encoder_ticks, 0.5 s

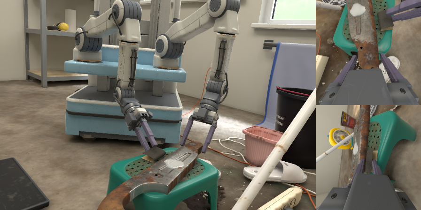R joints -39 65 118 4 -61 77, 706 141 173, 69 48 -54, -30 -49 -82, 24. L joints 37 54 129 -67 -36 -4, 643 290 162, 48 -32 -82, -55 -83 1, 73. Torso joints 92. Camera 1496 141 512, -97 1 -24, -1 100 9
1604,2791,3392,2095,1356,2922,24,2464,2667,3511,1289,1637,1999,73,92

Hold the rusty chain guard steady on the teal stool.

1602,2790,3389,2097,1359,2922,24,2459,2670,3508,1295,1636,1999,73,92
